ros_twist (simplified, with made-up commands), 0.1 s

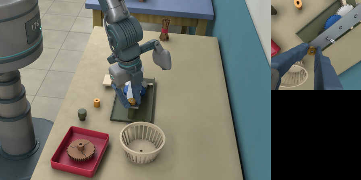R 585 -307 79, 15 12 -98, 77 61 19, 24. Camera 656 -1173 771, -7 80 -60, 99 12 5

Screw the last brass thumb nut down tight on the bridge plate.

twist: {linear: {x: 0.007, y: -0.019, z: -0.001}, angular: {x: 0.00, y: 0.00, z: -1.40}}
gripper: {position: 0.000}
